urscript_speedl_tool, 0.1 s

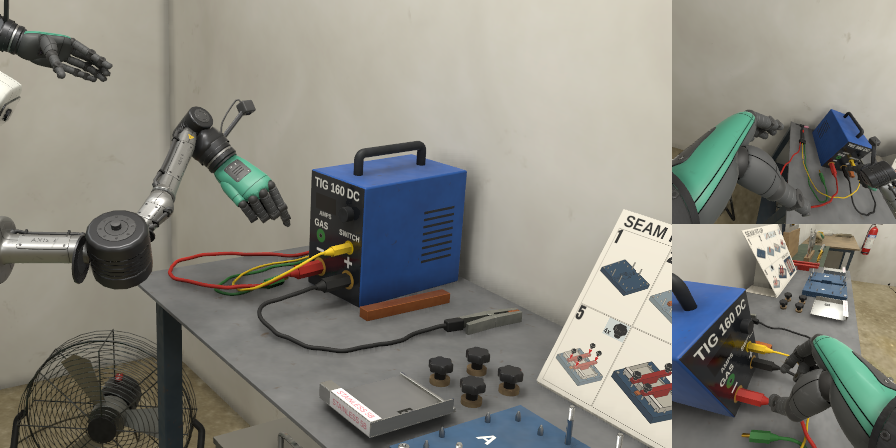R -86 503 1636, 47 83 30, 55 0 -84, 20, tips 14 23 125, 15 71 126, 7 44 74, -10 40 66, -22 39 59. L -488 283 1856, 73 49 -47, -55 1 -83, 96, tips 15 12 123, 21 -106 124, 4 -106 125, -13 -107 122, -28 -104 102. Base. Camera 663, 1 30 95, 100 -4 0

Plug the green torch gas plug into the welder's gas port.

speedl(in_tool([-0.112, -0.159, 0.059, -0.08, 0.06, 0.05]), a=5) # right
rq_move(202) # right
set_thumb([0.000, 0.000, 0.000]) # right
set_index([0.000, 0.000, 0.000]) # right
set_middle([0.000, 0.000, 0.000]) # right
set_ring([0.000, 0.000, 0.000]) # right
set_little([0.000, 0.000, 0.000]) # right
speedl(in_tool([0.000, 0.000, 0.000, 0.00, 0.00, 0.00]), a=5) # left
rq_move(0) # left
set_thumb([0.000, 0.000, 0.000]) # left
set_index([0.000, 0.000, 0.000]) # left
set_middle([0.000, 0.000, 0.000]) # left
set_ring([0.000, 0.000, 0.000]) # left
set_little([0.000, 0.000, 0.000]) # left
set_base([0.000, 0.000, 0.00])
